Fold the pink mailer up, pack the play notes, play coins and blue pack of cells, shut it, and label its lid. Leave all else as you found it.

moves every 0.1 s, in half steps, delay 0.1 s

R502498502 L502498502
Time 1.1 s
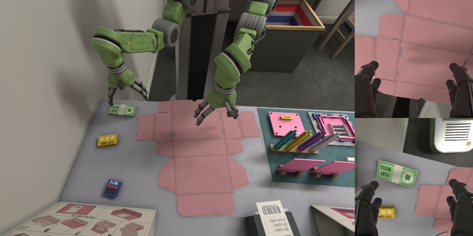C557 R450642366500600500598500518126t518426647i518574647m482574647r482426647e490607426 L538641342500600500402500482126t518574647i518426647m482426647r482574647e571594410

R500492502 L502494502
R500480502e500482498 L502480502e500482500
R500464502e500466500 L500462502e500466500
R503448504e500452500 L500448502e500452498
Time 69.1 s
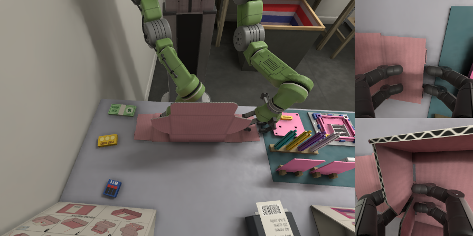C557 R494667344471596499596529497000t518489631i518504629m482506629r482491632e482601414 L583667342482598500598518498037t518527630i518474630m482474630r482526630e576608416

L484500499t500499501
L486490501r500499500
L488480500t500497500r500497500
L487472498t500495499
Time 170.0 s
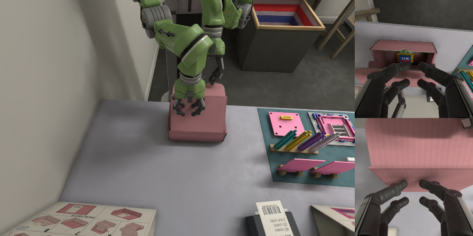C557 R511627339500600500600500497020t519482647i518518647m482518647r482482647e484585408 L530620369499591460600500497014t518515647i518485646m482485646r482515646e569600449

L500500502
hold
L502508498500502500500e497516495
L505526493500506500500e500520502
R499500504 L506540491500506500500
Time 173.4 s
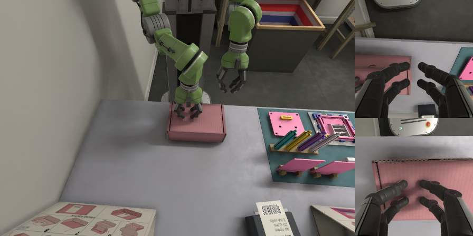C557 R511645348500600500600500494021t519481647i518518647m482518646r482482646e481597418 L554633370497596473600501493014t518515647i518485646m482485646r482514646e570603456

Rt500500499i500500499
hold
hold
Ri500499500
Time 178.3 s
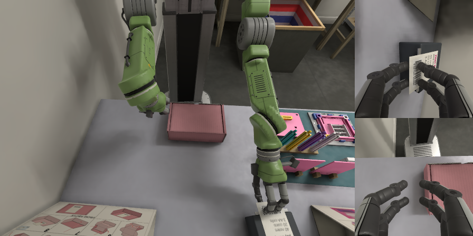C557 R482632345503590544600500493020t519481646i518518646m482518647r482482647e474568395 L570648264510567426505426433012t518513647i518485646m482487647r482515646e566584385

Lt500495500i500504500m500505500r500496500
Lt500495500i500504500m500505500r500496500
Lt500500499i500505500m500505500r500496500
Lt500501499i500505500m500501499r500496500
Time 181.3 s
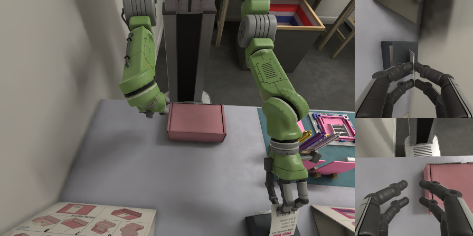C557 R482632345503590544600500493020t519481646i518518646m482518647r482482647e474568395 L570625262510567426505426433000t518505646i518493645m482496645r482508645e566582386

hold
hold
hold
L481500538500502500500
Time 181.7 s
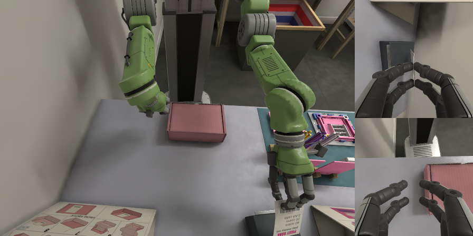C557 R482632345503590544600500493020t519481646i518518646m482518647r482482647e474568395 L570621263510567426505426433000t518505646i518493645m482496645r482508645e566582386

L460498577500506500500
R499498506 L449498600500506498500
L449496600500506498500
L448500598500506498500
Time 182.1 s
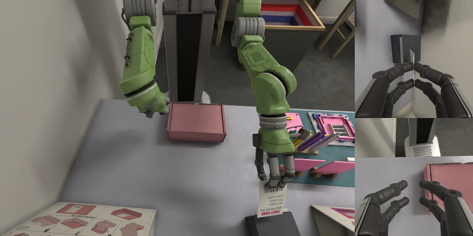C557 R482632345503590544600500493020t519481646i518518646m482518647r482482647e474568395 L562621277508567426503426433000t518505646i518493645m482496645r482508645e564590398

L447502594500508498500
R500500500 L449502594
L450502596502506500500
L450500596502508500500
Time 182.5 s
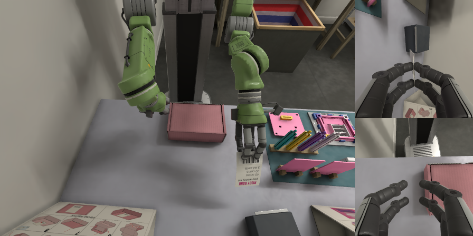C557 R482632345503590544600500493020t519481646i518518646m482518647r482482647e474568395 L552621296505566425499425434000t518505646i518493645m482496645r482508645e562598415

L448500598500508498500
L448500598500506498500
L448500596500506498500
R500500502 L450500596502506500500
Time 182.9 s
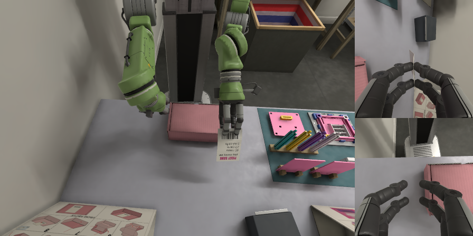C557 R482632346503590544600500493020t519481646i518518646m482518647r482482647e474568395 L541621316502566425495425434000t518505646i518493645m482496645r482508645e563602431

L450500596502506500500
L450500596502508498500
L449500592500508498500
L446506576
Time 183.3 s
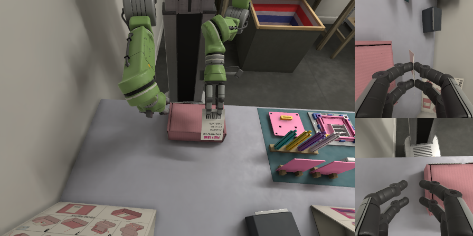C557 R482633346503590544600500493020t519481646i518518646m482518647r482482647e474569395 L531621335499567425490426434000t518505646i518493645m482496645r482508645e566604444

L444514554498504500500
L438520527496502501500
L440524508494502501500
L461516500
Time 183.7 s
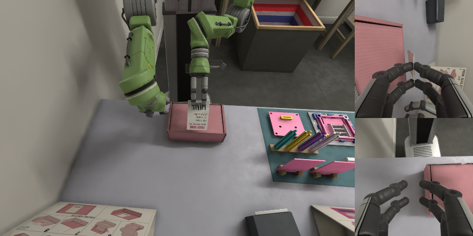C557 R482632346503590544600500493020t519481646i518518646m482518647r482482647e474569395 L519624344498565424489424436000t518505646i518493645m482496645r482508645e569604448

L486506501
L498500502500500500500
hold
hold
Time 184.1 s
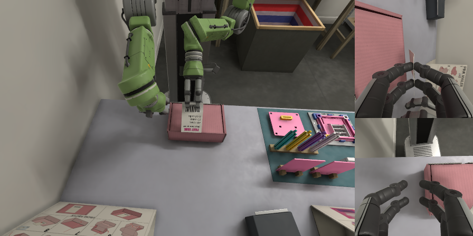C557 R482633346503590544600500493020t519481646i518518646m482518647r482482647e474569395 L515626344498564423489424436000t518505646i518493645m482496645r482508645e567605447

hold
Lr500489495
L503504505500502500500
L505512515498504498500
L507520523495506497500
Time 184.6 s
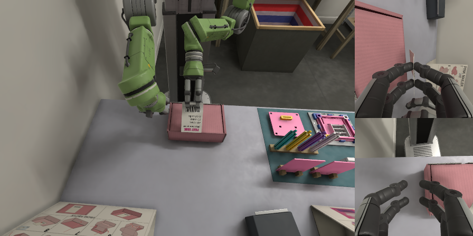C557 R482633345503590544600500493020t519481646i518518646m482518647r482482647e474569395 L515627344497564423489424436000t518505646i518493645m482496645r482508645e567605447

L504524530493504497500
L504528532
L502528528
L503528524498500500500
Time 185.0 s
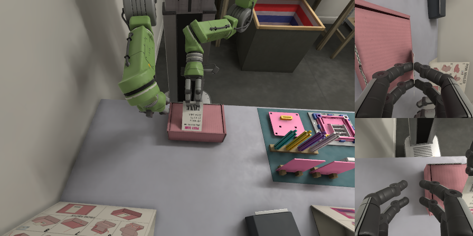C557 R482632346503590544600500493020t519481646i518518646m482518647r482482647e474569395 L516632350496562421486422439000t518505646i518493645m482496645r482508645e572606452

L502526520
L502524518
L501524516
L501524514
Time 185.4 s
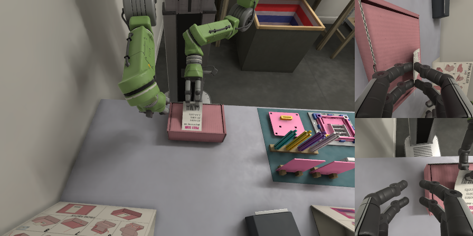C557 R482633346503590544600500493020t519481646i518518646m482518647r482482647e474569395 L516637353496561421486421440000t518505646i518493645m482496645r482508645e575606454

L500522512
L502518510
hold
hold
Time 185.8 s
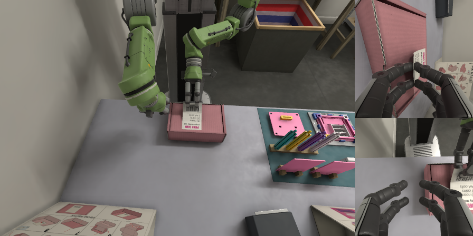C557 R482633346503590544600500493020t519481646i518518646m482518647r482482647e474569395 L517641355496561421486421440000t518505646i518493645m482496645r482508645e577606455

hold
R540502496
R580506490
R602508488
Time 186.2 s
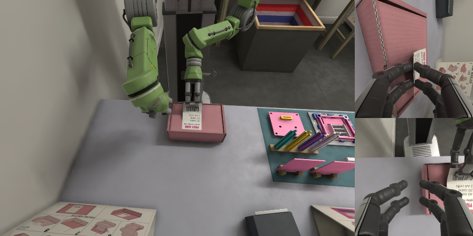C557 R487633345503590544600500493020t519481646i518518646m482518647r482482647e475569394 L517641355497561421486421440000t518505646i518493645m482496645r482508645e577606455

R602510488e544508475
R598510489e544506475 Le500504500
R592514490e544506475 Le500500500
R570524494e533510481 Le500496500
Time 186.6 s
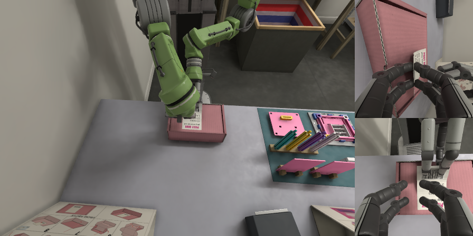C557 R507635342502590544600501493020t519481646i518518646m482518647r482482647e484571389 L517642355496561421486421440000t518505646i518493645m482496645r482508645e577607455

R544536497
R521536502
R507530503 Lt500494497i500505498m500506497r500492496
R500524502 Lt500498499i500502499m500502499r500497499
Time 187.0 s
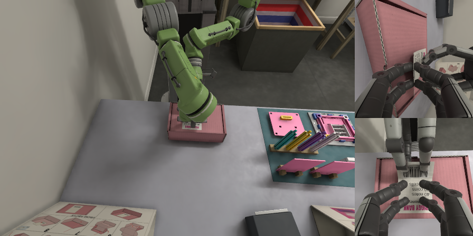C557 R515642341503590544600501493020t519481646i518518646m482518647r482482647e489574386 L517642355496561421486421440000t518505646i518493645m482496645r482508645e577606455

R498522502 L498498500t500501500i500499500m500499500r500501500
R497522505 L498498500t500501500i500499500m500499500
Rm500502500 Lt500502500i500499500m500498500r500502500
Rm500503501 Lt500502500i500498500r500503500
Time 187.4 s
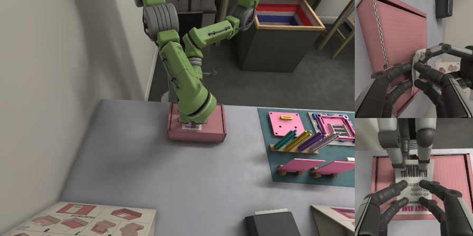C557 R516643341503590542600500492020t519481646i518518646m482516646r482481646e489575386 L517641355497561421486421440000t518507646i518491646m482494646r482509645e577606455

L498498500t500507500i500494500m500493499r500507500
L500496508t500507501i500493501m500491500r500506501
Rm500503502 L502496520t500506500i500494501m500491499r500504501
Rm500504502 L502496528t500503500m500494499
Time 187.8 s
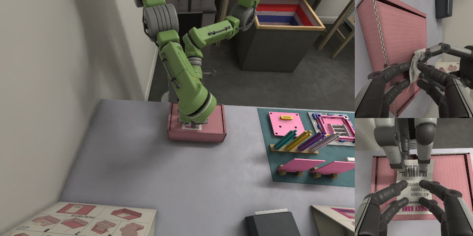C557 R516643341503590542600500492020t519481646i518518646m482516645r482482646e489576386 L517641356497561421486421440013t518514647i518485646m482485648r482514646e577606455

Rr500500502 L501496535i500499500m500495498
Rm500505503 L499494537
Rm500506503r500498503 L501496535i500501500
R495518505m500506503 L500496529
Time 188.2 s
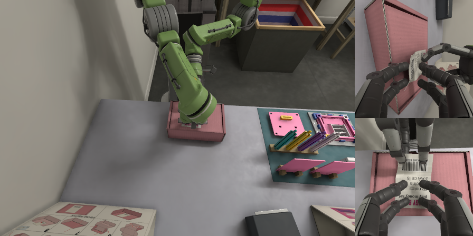C557 R516643341503590542600500492020t519481646i518518646m482515645r482484645e489576386 L517641361497560420486421440016t518516646i518484646m482482647r482515646e580606457

Rm500507503r500497503 Lm500499497
Rm500507503r500496503 Lm500500498
Rr500495503 Lm500501498
Rm500508503r500494503
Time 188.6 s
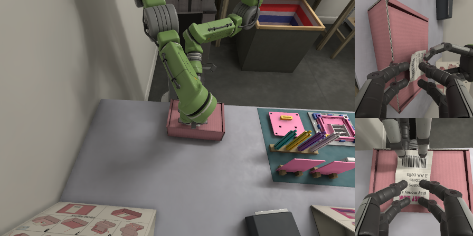C557 R516643341503591542600500492020t519481646i518518646m482515645r482485645e489575386 L517641362497561420486421440016t518516646i518484646m482482646r482515646e581606457

L499498506m500502500r500501500
Rm500509503r500493503 L502500508m500501501
Rm500509504r500492504 L500502510m500501501
Rm500510504r500491504 L500502508m500501501
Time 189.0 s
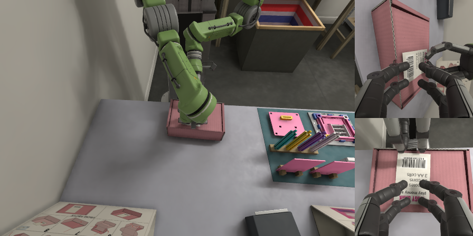C557 R516643341503591542600500492020t519481646i518518646m482516646r482485645e489576386 L518640365496561421486421440016t518516646i518484646m482483646r482516646e582605458

Rr500490504 L500500502
Rm500511504
Rm500512504r500489504
Rr500488504
Rm500513504
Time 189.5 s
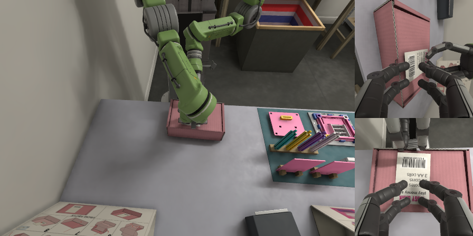C557 R516643341503591542600500492020t519481646i518518646m482515646r482485646e489576386 L518640366496561421486421440016t518516646i518484646m482484647r482516646e583605458

Rr500487504 L499502496
Rm500514504r500486504
hold
Rm500515504r500485504
hold
Rm500516505r500484505 Lm500501500
R494516509504502501500m500517505r500483505 L527496495502502500500t500496500i500504500m500505500r500496500
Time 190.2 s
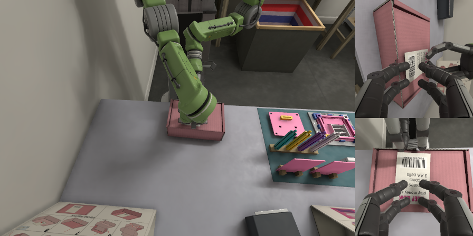C557 R516643341504591542600500492020t519481646i518518646m482515646r482485646e489576386 L518640365496561421486421440016t518516646i518484646m482484647r482516646e583605458

R493508514504504501500 L569490490506506499500
R493502518504506501500m500517504r500483504 L590490482515506501500t500496500i500505500m500505500
R494498522504506499500 L583492475521502504500t500496500i500505500m500505500r500496500
R493500507 L565496467532496506500t500496500i500505500m500505500r500496500
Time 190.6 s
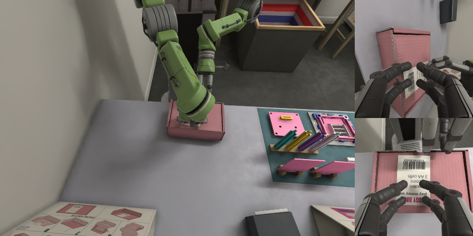C557 R515642342504590542599500489020t519481646i518518646m482526649r482474649e489576388 L531639362493567426485426435007t518511646i518489646m482489647r482512646e586603466

R491504485502502500500m500503500r500498500 L547500460540492506500t500496500i500505500m500505500r500496500
R493508477m500498500r500502500 L526510456534494505500t500496500i500505500m500505500r500496500
R495512487m500494499r500505499 L508526458t500496500r500496500
R498516498m500492499r500507499 L499534474r500495500
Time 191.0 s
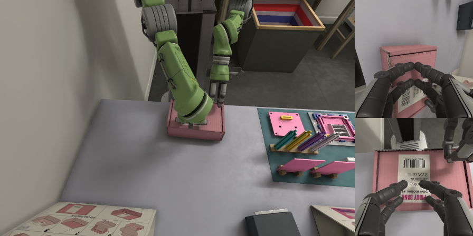C557 R515642340506590543599500487020t519481646i518518646m482531650r482470649e488575386 L539641355492581442490442419000t518507647i518493647m482494647r482508647e574603462

R496520503m500490498r500509498 L498532490t500496498i500506497m500506497r500495498
R498522519m500489498r500511498 L500520500t500496498i500508497m500507497r500494497
R500522539m500488497r500513498 L500510500t500496498
R503520555m500488497r500512498
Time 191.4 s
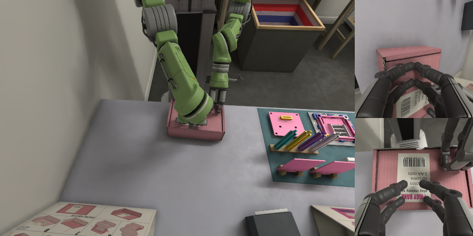C557 R515643341506591542599500487020t519481646i518518646m482524647r482476647e488576386 L539646352492581443490442419000t518507647i518495646m482495647r482507647e573604459

R504518560m500492499r500508499 Lt500495498r500494498
R504514560 Lt500495498i500505498r500494498
R504512560m500500501r500499502 Lr500495498
R506512560m500503502r500496502e495504544 Lt500496498m500505498e500502500
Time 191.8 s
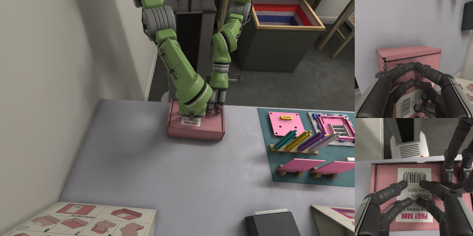C557 R516644351506591542599500487020t519481646i518518646m482511644r482489644e487581396 L539646352493582443490442419000t518507647i518495646m482496647r482508647e573604459

R505510558m500506503r500494503 Li500504498
R504510558m500507503r500492503 Lt500496498m500504498
R503510556m500508504r500491504 Lt500496498
R503510544m500509503r500490504
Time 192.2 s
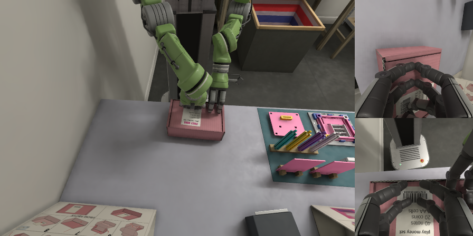C557 R517644361506591542599500488020t519482646i518518646m482513645r482488645e485582405 L539646352493582443490442419000t518507647i518495646m482496646r482508647e573604459

Rm500509503r500490504e498498513 Lt500497498r500495498e500502500
Rm500509503r500490503 Li500503499
Rm500509503r500490503 L500504500502500500500r500496498
Rr500489503 Lm500503498
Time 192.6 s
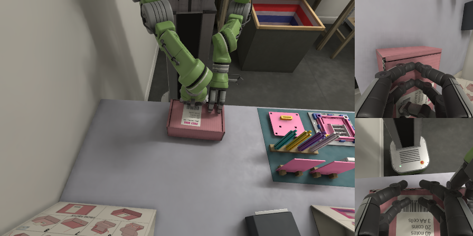C557 R518644364506591542599500488020t519482646i518518646m482515646r482486646e485582409 L539646352493582443490442419000t518508646i518496646m482496646r482508647e573604459

Rm500510503
Rr500488503
R497482505m500511503r500488504 L502480508t500501499i500498499m500499499r500500498
R496444499t500499500i500502500m500513503r500486503 L505446517t500512500i500486501m500487501r500510500
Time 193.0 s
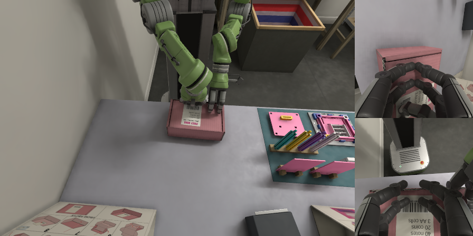C557 R518644365506590542599500488020t519482646i518518646m482517646r482483646e485582409 L539646352493582443490443419000t518508646i518495646m482495646r482508646e573604458

R473424497494500501500t500493500i500508500m500511500r500489500e487440515 L525428522t500521501i500477501m500477501r500520501e504494507
R440434504480500504500t500491500i500510500m500505498r500496498 L554438524t500520501i500477501m500477501r500520501
R416450511472500504500m500501498r500500498 L572448524t500511500i500486500m500485500
R408458510470500504500m500499499e460510573 L576450524m500494500r500505500
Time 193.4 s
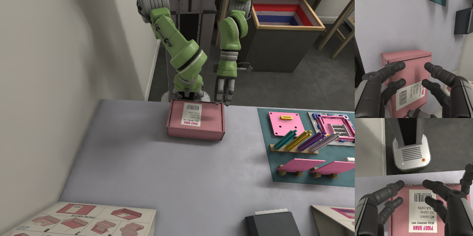C557 R510631364505594534599500487035t519474646i518525647m482529647r482470647e482574413 L547634356492582443490443419039t518528647i518474647m482474647r482526647e573603462

R406460509471500506500e463524571 L575450520
R404462507469500506500r500501500 L577454517t500499500
R405460505469498506500 L555466511i500501500
R407460506471498506500e479532559 L526484507m500501500e493470514
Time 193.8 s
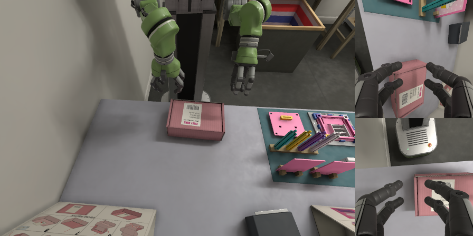C557 R491623365503599512599499487040t519472646i518528647m482528647r482472647e473577429 L562624360492582443490443419043t518529647i518470647m482471647r482529647e569602467

R432472507479500506500e487530537 L507496503
R466488505e495514517 Lt500499500i500501500r500499500
R492498502498500502500e498502502
Re500498498
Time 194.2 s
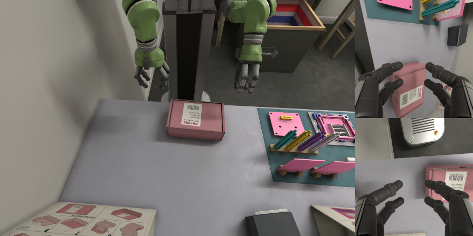C557 R480619365500600500599500488040t519472646i518528647m482528647r482472647e470582437 L563623361493582443490443419041t518528647i518472647m482472647r482529647e568598468

hold
hold
hold
L501498504
L501498504
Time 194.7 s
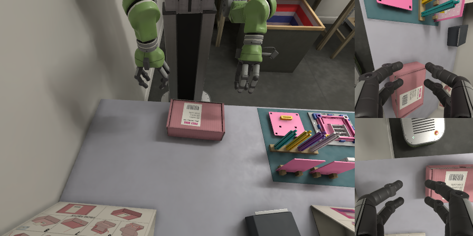C557 R480619365500600500599500488040t519472646i518528647m482528647r482472647e470582437 L564623360493582443490443419040t518528647i518472647m482472647r482528647e568599468

hold
hold
hold
hold
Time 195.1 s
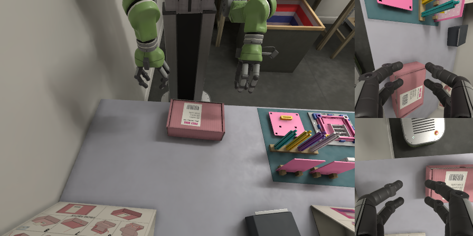C557 R480619365500600500599500488040t519472646i518528647m482528647r482472647e470582437 L564623361493582443490443419040t518528647i518472647m482472647r482528647e568599468

hold
hold
hold
hold
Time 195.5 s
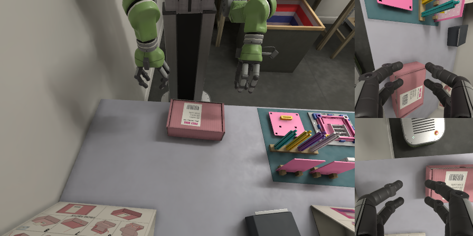C557 R480619365500600500599500488040t519472646i518528647m482528647r482472647e470582437 L564623361493582443490443419040t518528647i518472647m482472647r482528647e568599468

hold
hold
hold
hold
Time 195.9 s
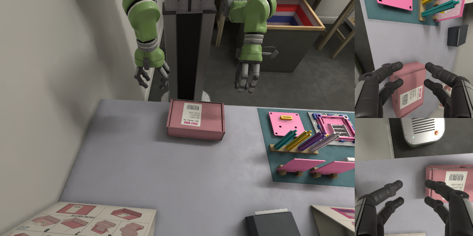C557 R480619365500600500599500488040t519472646i518528647m482528647r482472647e470582437 L564623361493582443490443419040t518528647i518472647m482472647r482528647e568599468

done
